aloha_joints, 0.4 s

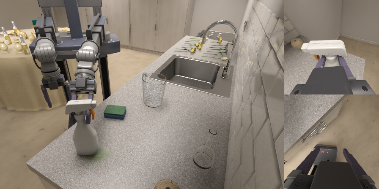R joints -8 66 100 0 -90 8, 611 -90 53, 0 0 -100, 0 -100 0, 80. L joints -10 114 135 6 -36 -7, 879 14 153, 79 -20 -58, -24 -97 1, 38. Torso joints 712. Camera 1315 77 519, -79 26 -55, 30 95 2
[-0.168, 0.114, 0.135, 0.111, -0.624, -0.128, 0.47, -0.142, 0.066, 0.100, 0.000, -1.572, 0.142, 1.00, 0.712]

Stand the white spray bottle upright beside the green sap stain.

[-0.168, 0.108, 0.129, 0.106, -0.628, -0.126, 0.59, -0.142, 0.066, 0.100, 0.000, -1.571, 0.142, 1.00, 0.712]
